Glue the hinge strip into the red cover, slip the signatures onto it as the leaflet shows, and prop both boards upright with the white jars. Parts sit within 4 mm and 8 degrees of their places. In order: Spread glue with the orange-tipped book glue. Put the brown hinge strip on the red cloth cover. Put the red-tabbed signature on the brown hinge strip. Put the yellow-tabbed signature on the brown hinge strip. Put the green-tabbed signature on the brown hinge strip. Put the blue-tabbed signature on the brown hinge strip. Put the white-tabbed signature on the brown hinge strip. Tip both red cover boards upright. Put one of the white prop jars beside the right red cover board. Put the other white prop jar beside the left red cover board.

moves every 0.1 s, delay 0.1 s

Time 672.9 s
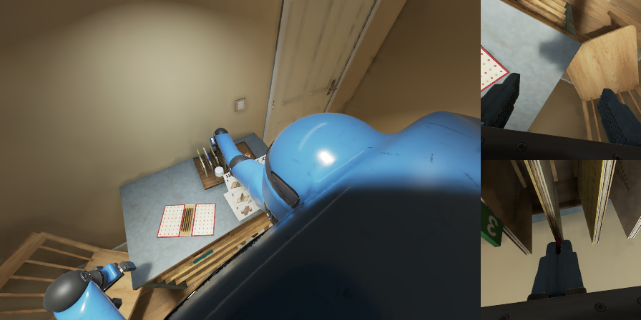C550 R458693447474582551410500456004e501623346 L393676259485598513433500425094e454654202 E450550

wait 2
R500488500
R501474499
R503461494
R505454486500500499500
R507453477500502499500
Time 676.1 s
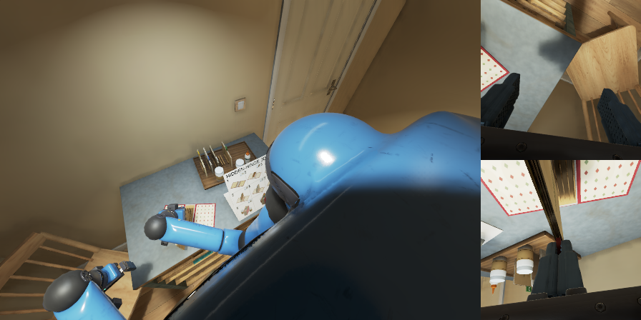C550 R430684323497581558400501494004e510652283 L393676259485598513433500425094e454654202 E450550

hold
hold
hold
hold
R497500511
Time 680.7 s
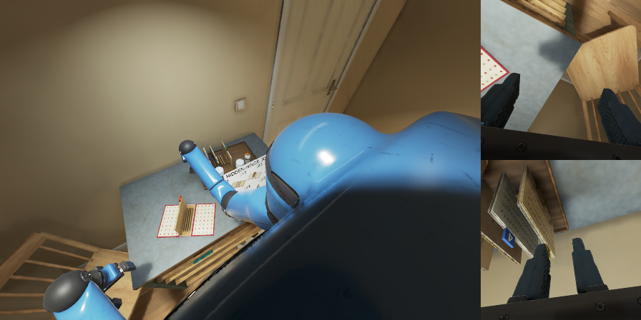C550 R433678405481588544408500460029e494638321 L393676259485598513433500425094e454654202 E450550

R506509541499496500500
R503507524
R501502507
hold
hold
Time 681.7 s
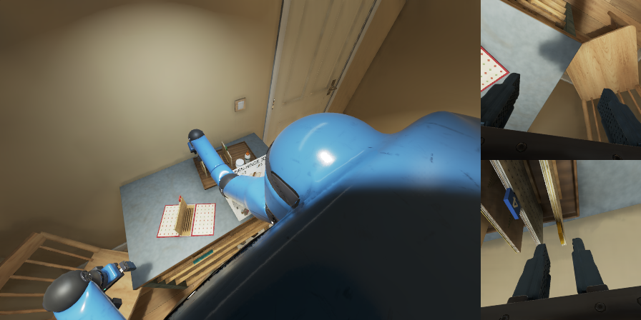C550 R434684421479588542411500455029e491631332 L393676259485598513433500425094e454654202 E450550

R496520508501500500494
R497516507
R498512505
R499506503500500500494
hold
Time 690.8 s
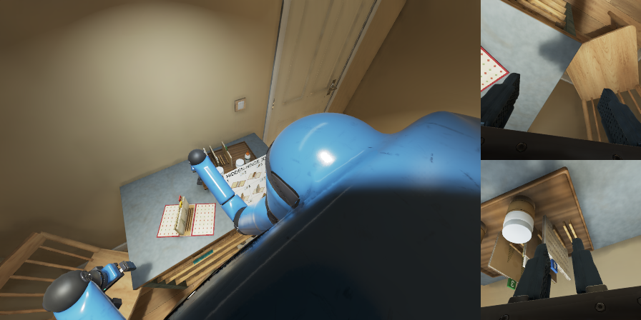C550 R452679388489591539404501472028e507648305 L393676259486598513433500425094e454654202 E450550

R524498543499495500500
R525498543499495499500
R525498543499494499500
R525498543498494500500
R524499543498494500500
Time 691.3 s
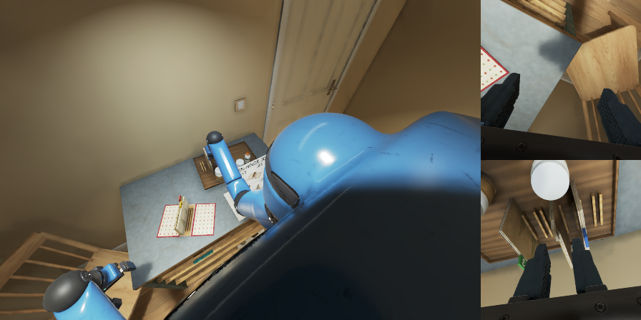C550 R466678412485593535408500462028e508642322 L393676259486598513433500425094e454654202 E450550

R524499543499494499500
R523502542499496499500
R522508542500498500500
R516509531500499500500
R507505513
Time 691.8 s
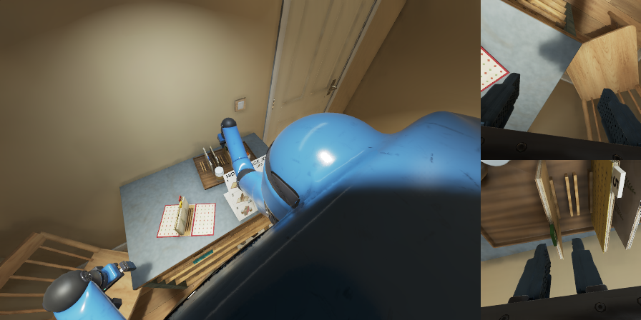C550 R477680433484593532410500455028e509633337 L393676259485598513433500425094e454654202 E450550

hold
hold
R499499499
R498507501
R497521504
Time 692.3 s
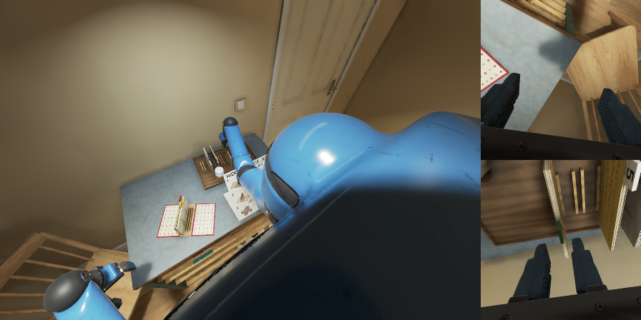C550 R477682435484593532411500455028e509631340 L393676259485598513433500425094e454654203 E450550

R497528505500500500494
R497525505
R498517503501500500500
R499507500501500500494
hold
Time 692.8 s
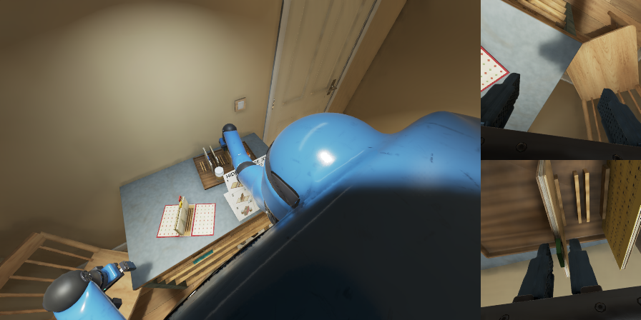C550 R476693437484593532411500455017e508628342 L393676259485598513433500425094e454654202 E450550

hold
R501499500500500500494
hold
R500500500500500500497
hold
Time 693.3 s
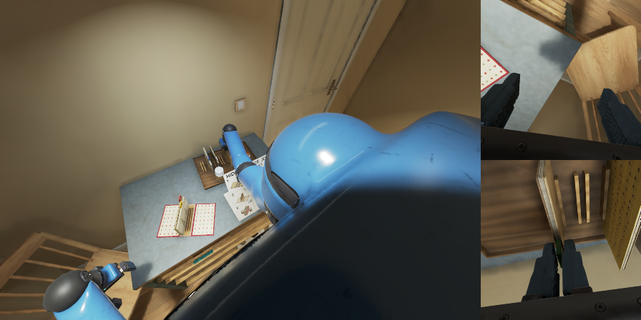C550 R476693437484593533411500455006e508629342 L393676259485598513433500425094e454654202 E450550

R500500500500500500497
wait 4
R500499500500500500504
hold
hold
hold
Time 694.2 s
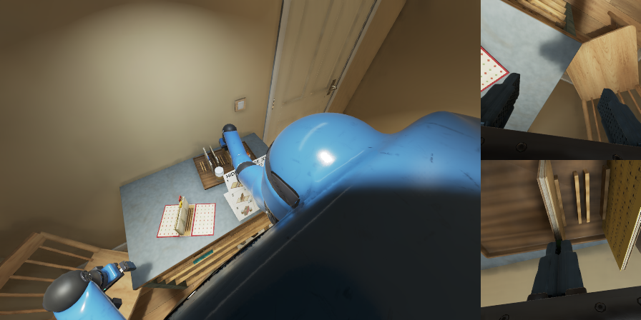C550 R476693437484593533411500455004e508628342 L393676259485598513433500425094e454654202 E450550

hold
R500488499
R500474498
R499464490500501500500
R497459480501502500500
R496462470502504499500
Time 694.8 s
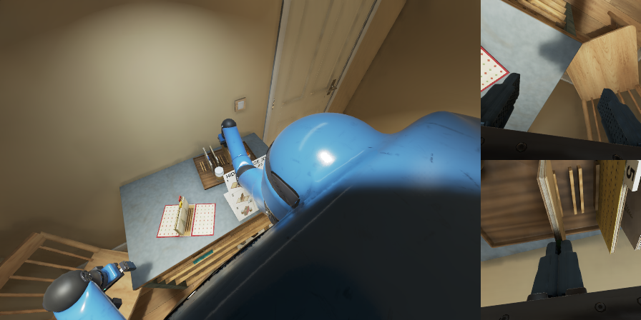C550 R475681434484593533410500456004e509631339 L393676259485598513433500425094e454654202 E450550

R495467463502505499500
R494470459503506499500
R494472458503507499500
R493475458503507499500
R492478457502506499500
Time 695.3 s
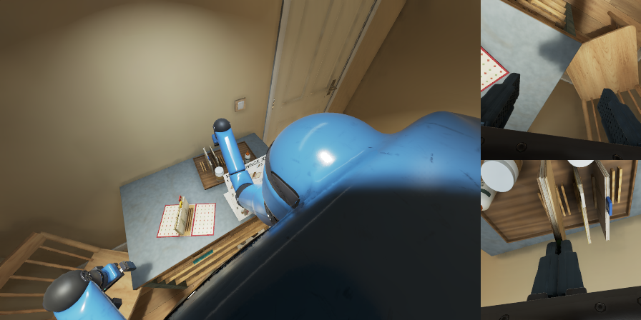C550 R473663413490591540406504466004e509641324 L393676259485598513433500425094e454654202 E450550

R490483455502506499500
R487489453502507499500
R483497452501506500500
R481504453500505500500
R480509454500505500500
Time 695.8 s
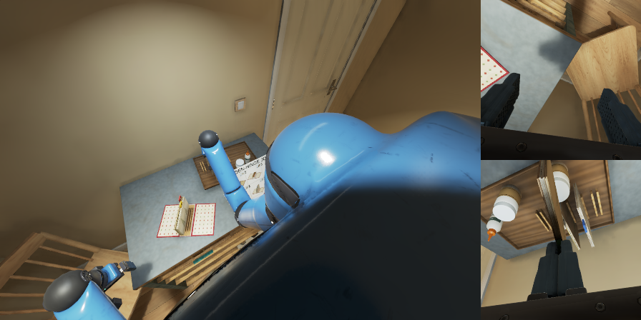C550 R466657388495589544403506477004e508648309 L393676259485598513433500425094e454654202 E450550

R479512455499505501500
R479515456498505501500
R479517457498504501500
R478518457497504502500
R478519458497504502500
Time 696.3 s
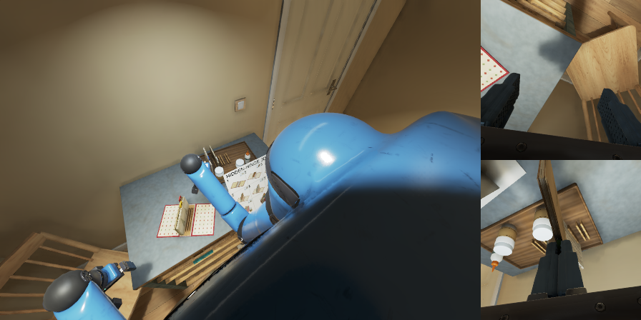C550 R454665363498590543401504486004e510651295 L393676259485598513433500425094e454654202 E450550

R478520458497504501500
R478520458497504501500
R477521458497503502500
R477522460497503502500
R475524464497502501500
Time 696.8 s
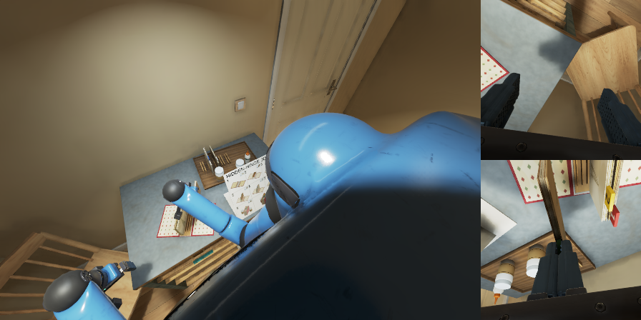C550 R441678337499592538400501495004e511652288 L393676259485598513433500425094e454654202 E450550

R475525470498500501500
R484516483
R495505495
hold
R501500501499500500500
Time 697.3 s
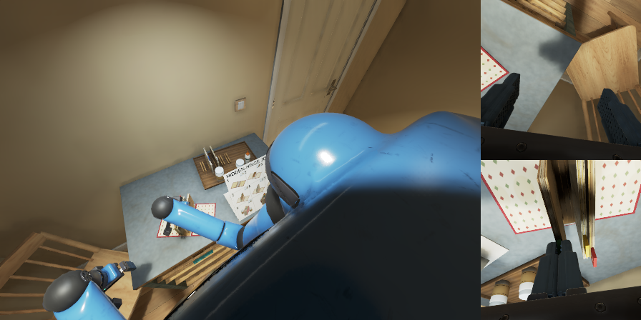C550 R434685329498593537400500495004e509652287 L393676259486598513433500425094e454654202 E450550

hold
hold
R491502500
R483505500
R484505500
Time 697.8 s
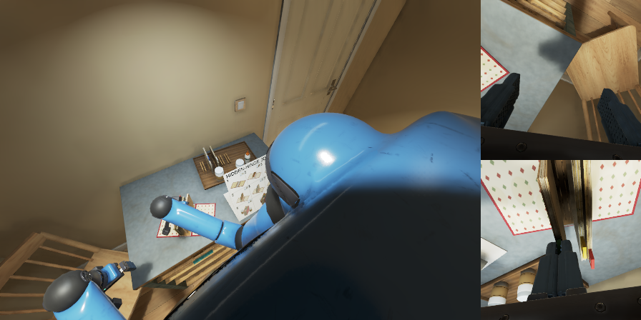C550 R430686329498593536400500495004e506651287 L393676259485598513433500425094e454654202 E450550

R490504500
R495502500
R499503500
R500505500
R501507499
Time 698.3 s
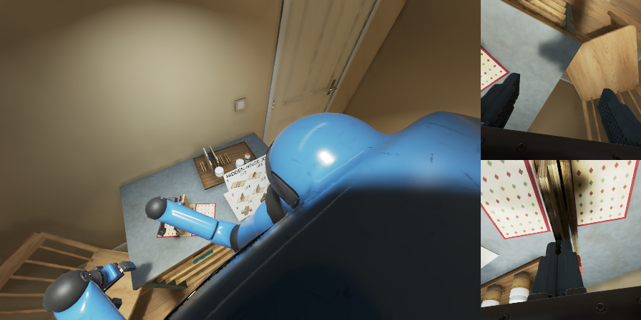C550 R427689329498593536400500495004e504651288 L393676259485598513433500425094e454654202 E450550

R501507499
R500508500
R500508500
R500507500
R500504500
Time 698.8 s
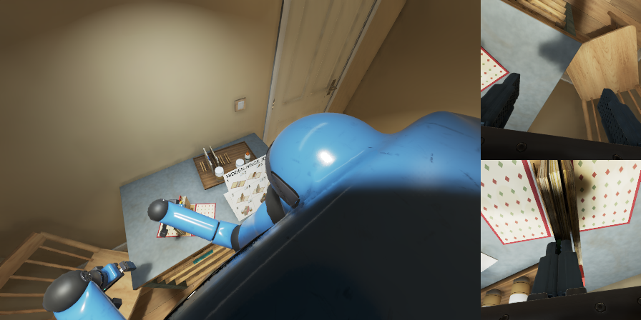C550 R428693329498593536400500495004e505651288 L393676259486598513433500425094e454654202 E450550

hold
hold
hold
R500501501500500500514
hold
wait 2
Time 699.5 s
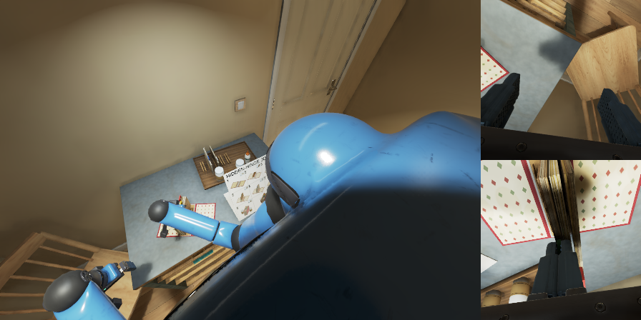C550 R428693329498593536400500495004e505651288 L393676259485598513433500425094e454654202 E450550

hold
hold
R500496500
R500482501
R502470506
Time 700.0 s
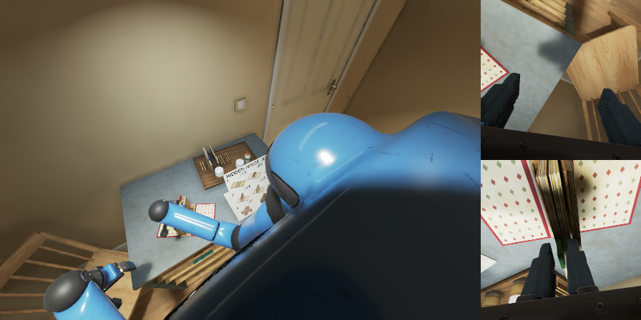C550 R428693329498593536400500495018e505651287 L393676259486598513433500425094e454654202 E450550

R506473522498497499500
R510482538496494499504
R512489547496493499500
R513493549496493499507
R513496548496493499500
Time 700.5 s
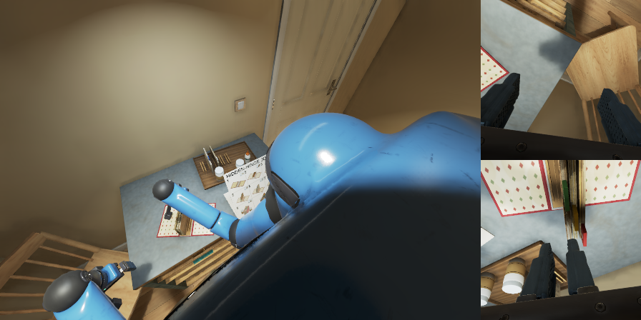C550 R431681344496595532401501487018e502650293 L393676259486598513433500425094e454654202 E450550

R513496548496493499510
R513496548496493499500
R513496548497493499500
R513497548497493499500
R513498548496493499500
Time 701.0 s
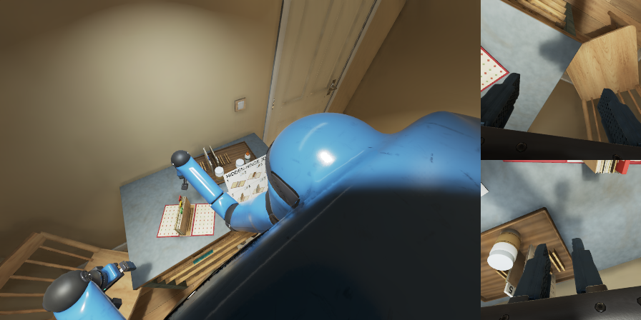C550 R439679374494597523404501472028e498644310 L393676259485598513433500425094e454654202 E450550

R513498548496493499500
R513498548497493499500
R513498548497493499500
R513499548496493499500
R513505546497495499500
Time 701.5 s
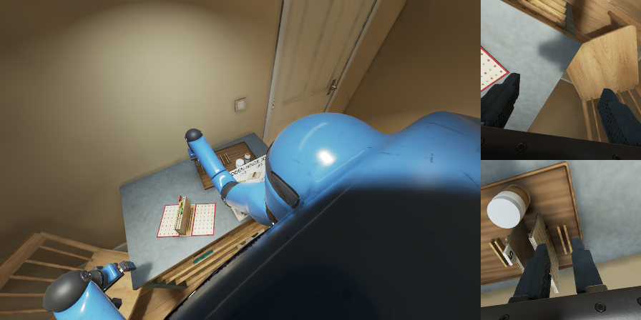C550 R445679398494599515408500460028e495636326 L393676259485598513433500425094e454654202 E450550

R512510540499497499500
R507508524500498500500
hold
hold
hold
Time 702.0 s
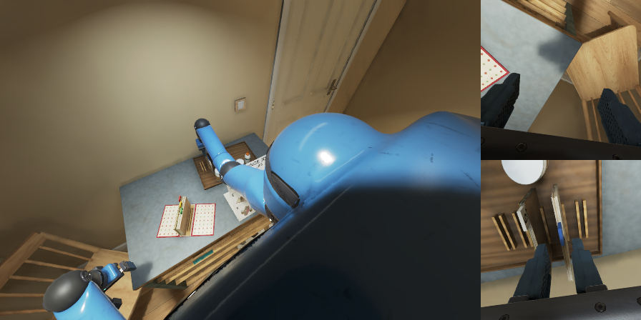C550 R449682415494599511411500455028e493625339 L393676259485598513433500425094e454654202 E450550

hold
hold
R500515502
R499529503500501499494
R500529502
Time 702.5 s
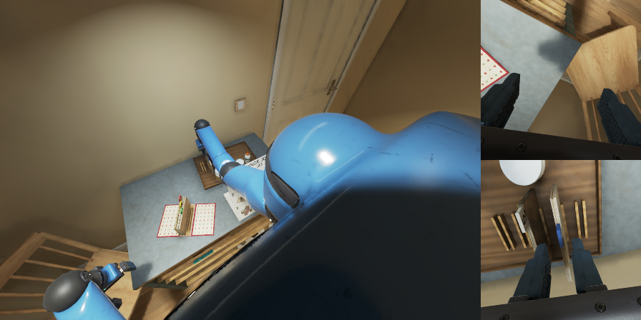C550 R449684415494599511411500455028e493625339 L393676259485598513433500425094e454654202 E450550

R500522500500500500500
R500512500
hold
R500499500500500500494
hold
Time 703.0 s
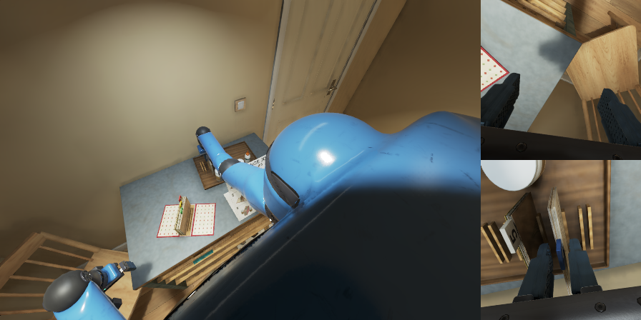C550 R449694415495599511410500456017e492623341 L393676259485598513433500425094e454654202 E450550

R500500499500500500494
hold
R500500500500500500497
hold
R501499500500500500497
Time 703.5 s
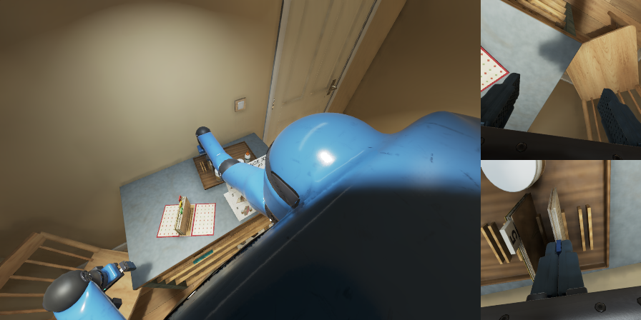C550 R449694415495599511410500456005e492623341 L393676259485598513433500425094e454654202 E450550

hold
hold
R500500500500500500504
hold
hold
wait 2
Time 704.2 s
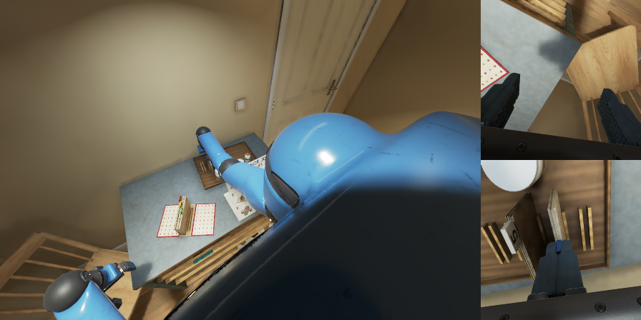C550 R449694415495599511410500456004e492623341 L393676259485598513433500425094e454654202 E450550

hold
hold
R500487500
R500475497
R498469486500501500500
R496470472500503500500
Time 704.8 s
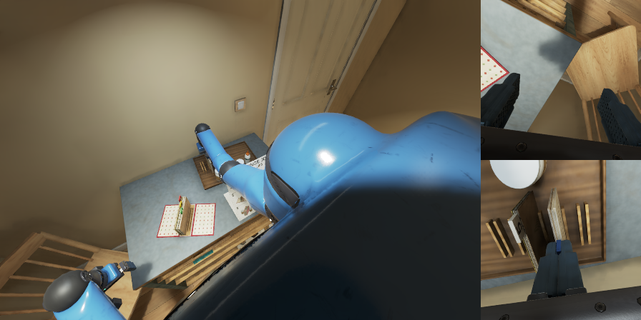C550 R449687414495599511410500456004e493624339 L393676259486598513433500425094e454654202 E450550

R495479460500505500500
R495491452500507500500
R495498449500507500500
R495499449499507500500
R495500449499507500500
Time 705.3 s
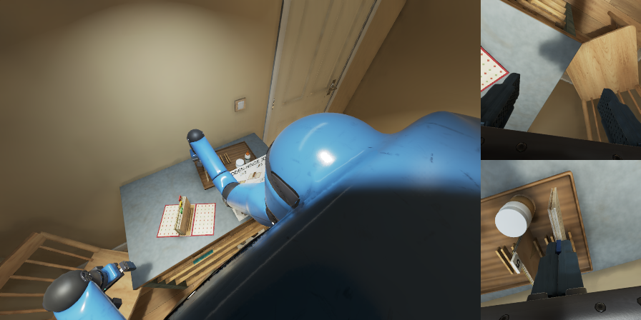C550 R447680391496599512406500466004e496638323 L393676259486598513433500425094e454654202 E450550

R495501449499507500500
R495501449500507500500
R495501449500507500500
R495502449499507500500
R494502450499507500500
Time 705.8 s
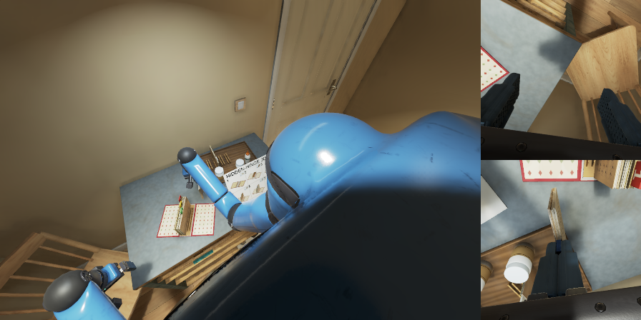C550 R444680362497599513402500479004e501647306 L393676259486598513433500425094e454654202 E450550

R494502450500506501500
R494503450501506502500
R493503450501507503500
R492504450500507502500
R489510454499505499500
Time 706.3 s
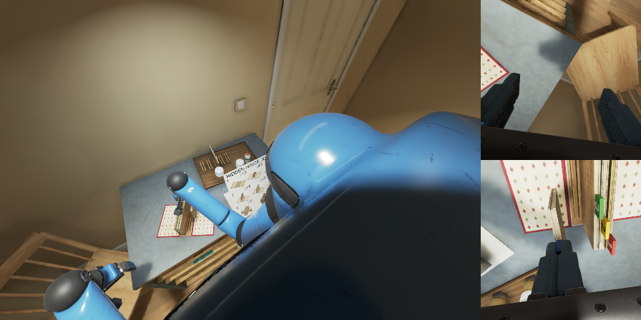C550 R441681332496599514400497493004e510652290 L393676259485598513433500425094e454654202 E450550

R486515461498503497500
R490511478498501498500
R496504493
hold
hold
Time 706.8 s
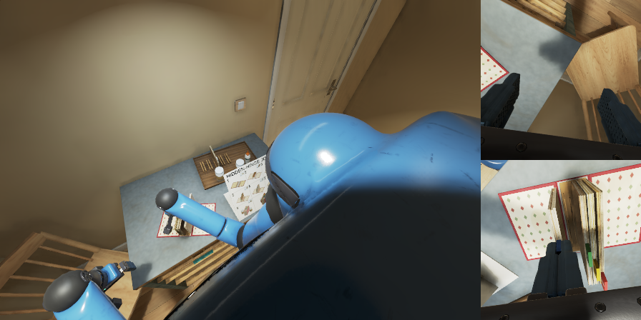C550 R437686321500599513400500495004e510652288 L393676259486598513433500425094e454654202 E450550

R492502500
R484505500
R485505500
R489504500
R494503500
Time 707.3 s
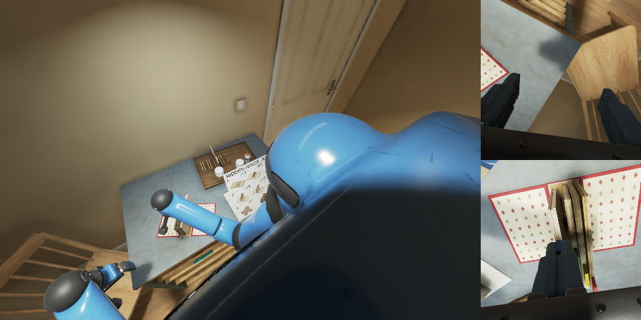C550 R432688321500599513400500495004e506651289 L393676259485598513433500425094e454654202 E450550

R499503500
R501504500
R501506500
R501508500
R500508500
